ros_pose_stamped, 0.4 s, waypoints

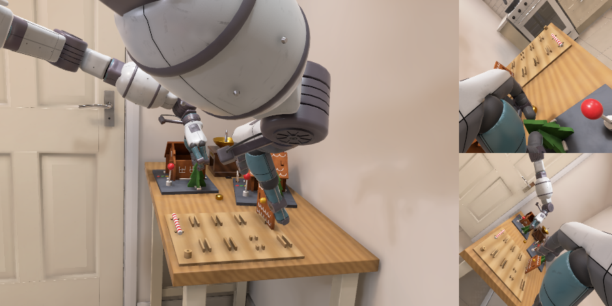R 635 -260 260, 33 34 -88, -12 94 32, 119, tips 21 -14 152, 30 130 154, 6 130 155. L 698 519 76, 21 -8 -97, -6 99 -9, 10, tips 24 -37 134, 26 -79 136, 8 -54 93. Base. Camera 371 -930 480, 28 93 -22, 96 -27 6
right_pose: {position: {x: 0.6348, y: -0.2604, z: 0.2596}, orientation: {x: -0.029, y: 0.969, z: 0.171, w: 0.174}}
right_gripper: {position: 0.1190}
right_thumb: {thumb_x: 0.0213, thumb_y: -0.0136, thumb_z: 0.1519}
right_index: {index_x: 0.0299, index_y: 0.1296, index_z: 0.1536}
right_middle: {middle_x: 0.0058, middle_y: 0.1303, middle_z: 0.1545}
left_pose: {position: {x: 0.6984, y: 0.5186, z: 0.0762}, orientation: {x: -0.035, y: 0.993, z: -0.043, w: 0.106}}
left_gripper: {position: 0.0098}
left_thumb: {thumb_x: 0.0243, thumb_y: -0.0366, thumb_z: 0.1336}
left_index: {index_x: 0.0263, index_y: -0.0795, index_z: 0.1357}
left_middle: {middle_x: 0.0085, middle_y: -0.0540, middle_z: 0.0925}
base: {forward: 0.0000, left: 0.0000, turn_left: 0.000}

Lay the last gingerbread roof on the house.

right_pose: {position: {x: 0.6349, y: -0.2603, z: 0.2595}, orientation: {x: -0.029, y: 0.969, z: 0.170, w: 0.174}}
right_thumb: {thumb_x: 0.0212, thumb_y: -0.0135, thumb_z: 0.1519}
right_index: {index_x: 0.0300, index_y: 0.1295, index_z: 0.1536}
right_middle: {middle_x: 0.0057, middle_y: 0.1302, middle_z: 0.1545}
left_pose: {position: {x: 0.6992, y: 0.5172, z: 0.0929}, orientation: {x: -0.033, y: 0.993, z: -0.042, w: 0.108}}
left_gripper: {position: 0.0103}
left_thumb: {thumb_x: 0.0244, thumb_y: -0.0362, thumb_z: 0.1333}
left_index: {index_x: 0.0259, index_y: -0.0801, index_z: 0.1357}
left_middle: {middle_x: 0.0085, middle_y: -0.0541, middle_z: 0.0926}
base: {forward: 0.0000, left: 0.0001, turn_left: 0.000}
